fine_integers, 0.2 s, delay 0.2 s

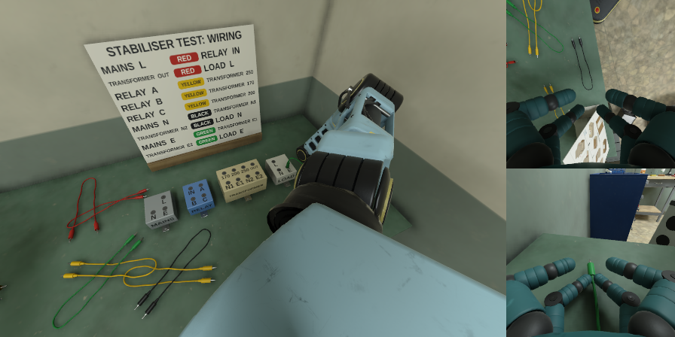R -1 -510 43, -87 37 -33, 40 92 0, 33, tips 19 -24 109, 19 24 109, -19 11 130, -19 -6 128. L 459 330 331, 0 0 -100, -67 74 0, 32, tips 19 24 109, 19 -24 109, -19 -17 131, -19 16 131. Base. Head -57 50. Camera 94 -66 618, 34 -54 -77, -84 -54 0
-115,-51004,4301,-3865,-18811,-2765,3253,1857,-2433,10893,1857,2440,10933,-1857,1135,12956,-1857,-605,12813,45919,33034,33142,11337,-29267,-49,3175,1857,2384,10940,1857,-2411,10913,-1857,-1654,13067,-1857,1629,13063,0,0,0,-9991,8792

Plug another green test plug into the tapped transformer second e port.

1748,-50188,14756,-3043,-23102,-1726,3252,1857,-2438,10898,1857,2447,10939,-1857,-441,12204,-1857,698,12070,45965,33096,33108,11334,-29264,-18,3190,1857,2400,10947,1857,-2438,10925,-1857,-1650,13067,-1857,1621,13063,2,5,0,-9991,8792
